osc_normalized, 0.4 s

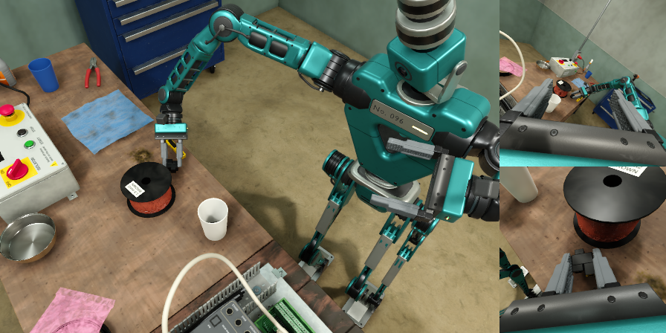R 411 -517 38, 54 49 -68, 70 -71 4, 34. L 372 76 449, 30 -95 -7, -87 -30 38, 94. Camera 836 173 964, -48 -42 -77, -66 75 0

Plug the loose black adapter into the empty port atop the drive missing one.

[-0.144, 0.153, 0.174, -0.311, -0.183, 0.021, 0.99, 0.000, 0.000, 0.000, 0.000, 0.000, 0.000, -1.00]
